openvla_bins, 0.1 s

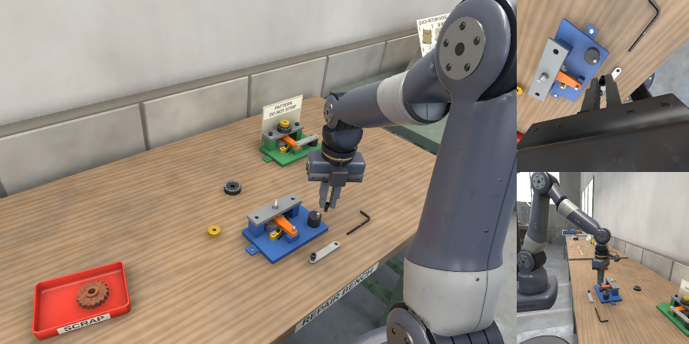R 154 66 817, -5 80 60, 100 3 4, 12. Base. Camera 641, 5 -80 -59

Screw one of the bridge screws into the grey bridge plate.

116 121 137 129 126 127 1 128 128 128
